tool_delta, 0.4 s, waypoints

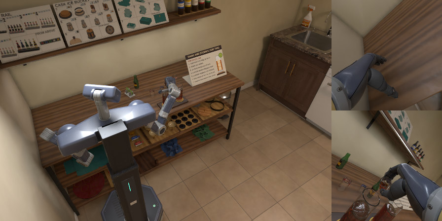R -19 1106 1560, -11 74 66, -15 -67 73, 26, tips 16 25 124, 24 67 125, 6 66 125, -10 43 56, -22 42 51. L -808 1265 1091, 3 100 2, 45 1 -89, 96, tips 15 12 123, 21 -106 124, 4 -106 125, -13 -107 122, -28 -104 102. Base. Camera 1328, -2 67 74, 100 3 0

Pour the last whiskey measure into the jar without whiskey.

R501498500484490491485t502523493i498487496m501491496r500500500l500500500 L500500500 B500500500
